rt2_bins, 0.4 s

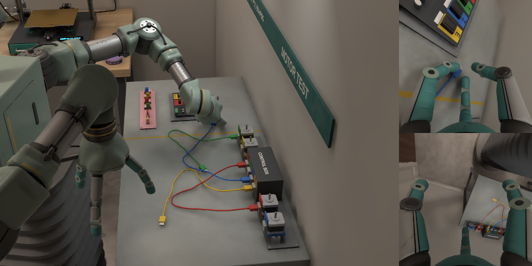R 381 -243 296, 0 0 -100, 0 100 0, 142, tips 0 -82 147, 71 41 147, -71 41 147. L 509 514 34, 14 75 -65, 13 63 76, 26, tips 0 21 146, 18 -11 147, -18 -11 147. Base. Camera 650 -931 914, -11 83 -55, 99 13 -1

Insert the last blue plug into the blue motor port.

0 128 128 128 128 128 128 0 128 128 128 128 128 128 128 128 128 128 129 121 128 128 128 208 128 128 128 128 128 128 128 128 128 128 128 128
